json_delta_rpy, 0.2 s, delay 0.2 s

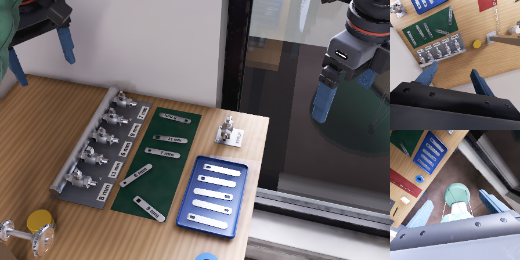R 537 -81 347, 0 0 -100, 0 -100 0, 110. L 908 243 344, 0 0 -100, -3 100 0, 78. Camera 344 389 767, 51 -43 -74, -64 -76 0

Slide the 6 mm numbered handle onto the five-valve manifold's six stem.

{"right": {"position": {"x": 0.0, "y": -0.1, "z": 0.0}}, "left": {"position": {"x": -3.0, "y": -7.2, "z": -13.9}, "rotation": {"roll": 0.0, "pitch": 0.1, "yaw": 16.8}, "grip": 0.26}}
